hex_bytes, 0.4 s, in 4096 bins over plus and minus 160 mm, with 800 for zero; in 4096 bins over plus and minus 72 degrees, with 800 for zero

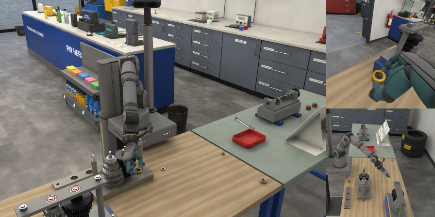R -91 704 970, 45 85 -28, -53 0 -85, 13, tips 14 21 91, 14 56 92, 5 38 53. Base. Camera 1733, 0 41 91, 100 0 0

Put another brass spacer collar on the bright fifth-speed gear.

80F80B81C8017FC801FFF8008008008008008008008008006ED7FE800
